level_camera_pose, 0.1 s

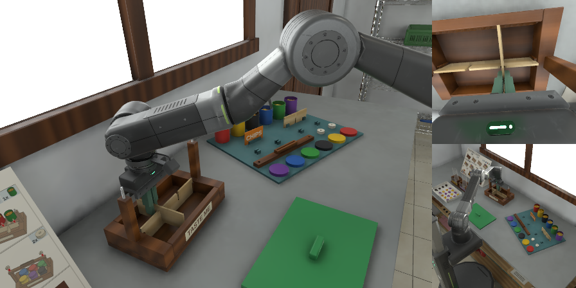R -179 465 550, 0 100 0, -47 0 -88, 3. Base. Camera 526, -3 48 88, 100 5 0
R455616387500600500453500412003 B500500500

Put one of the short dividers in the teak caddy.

R455618387500600500453500412000
